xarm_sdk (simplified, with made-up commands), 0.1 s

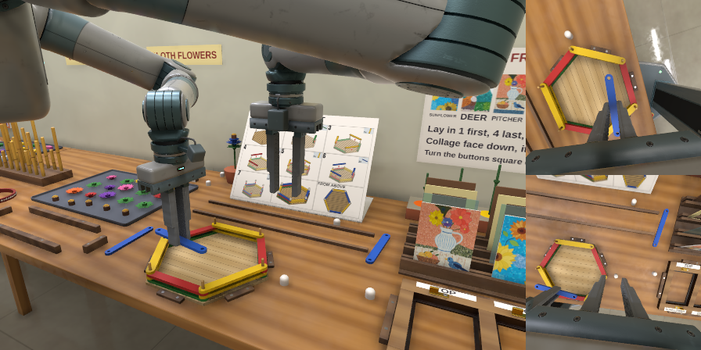R 484 -203 191, 0 0 -100, 41 -91 0, 36. L 309 -73 90, 0 1 -100, -96 -26 0, 17. Base. Camera 50 -682 440, 59 74 -32, 78 -62 -1
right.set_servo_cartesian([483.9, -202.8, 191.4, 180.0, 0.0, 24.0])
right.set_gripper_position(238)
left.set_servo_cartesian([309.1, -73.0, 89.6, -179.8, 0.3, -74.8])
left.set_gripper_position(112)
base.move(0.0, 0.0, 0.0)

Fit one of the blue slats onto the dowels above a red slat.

right.set_servo_cartesian([483.9, -202.6, 191.5, 179.9, 0.0, 24.0])
left.set_servo_cartesian([277.6, -115.8, 79.9, -180.3, -0.2, -66.3])
left.set_gripper_position(0)
